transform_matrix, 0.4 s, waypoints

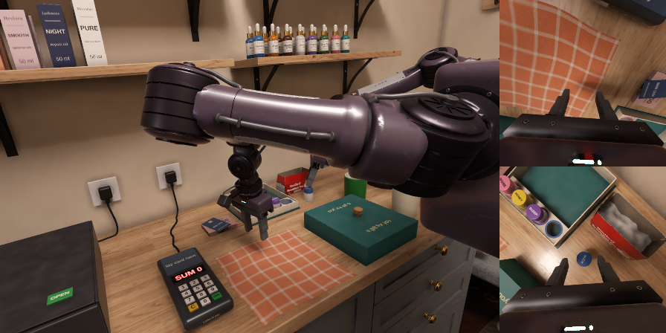R 639 -91 84, 22 25 -94, 75 -66 0, 55. L 478 242 69, 6 -11 -99, 97 23 4, 50. Base. Camera -105 563 478, 83 -45 -32, -50 -86 -8
right matrix: 0.624 0.751 0.217 0.639 0.707 -0.660 0.253 -0.091 0.334 -0.005 -0.943 0.084; gripper: 0.055
left matrix: -0.223 0.973 0.065 0.478 0.967 0.229 -0.112 0.242 -0.124 0.038 -0.992 0.069; gripper: 0.050
base: 0.000 0.000 0.000

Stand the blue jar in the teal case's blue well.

right matrix: 0.604 0.766 0.220 0.641 0.720 -0.643 0.261 -0.088 0.341 0.000 -0.940 0.080
left matrix: 0.017 1.000 -0.002 0.392 1.000 -0.017 0.000 0.334 0.000 -0.002 -1.000 0.057
